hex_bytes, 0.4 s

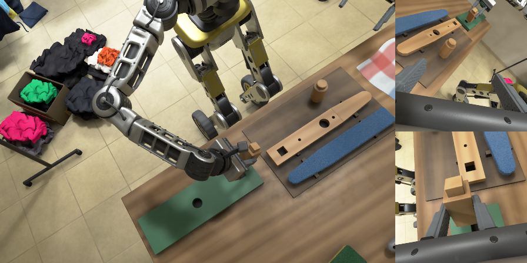R 4 893 297, 55 76 35, 53 0 -85, 37. L 351 784 668, -62 46 -64, -79 -35 51, 110. Base. Camera 998, -14 91 39, 99 16 0

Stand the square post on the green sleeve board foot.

73286F6FC7F7BA97FCFFF800800800800800800000800800800
